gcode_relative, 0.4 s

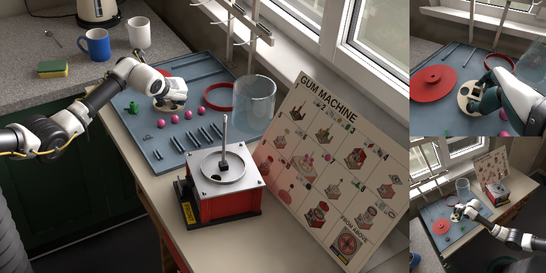R 719 -60 37, 12 46 -88, 97 -26 0, 24, tips 15 19 124, 15 74 125, 6 43 74, -10 40 66, -22 39 59. Base. Camera -37 -1048 969, 51 55 -66, 74 -68 0

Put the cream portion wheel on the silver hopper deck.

G91 G1 X-0.3 Y-1.0 Z0.1 A0.0 B0.0 C0.0 S18.8
M100 (thumb) 0.2 -0.2 0.1
M100 (index) 1.2 0.2 0.2
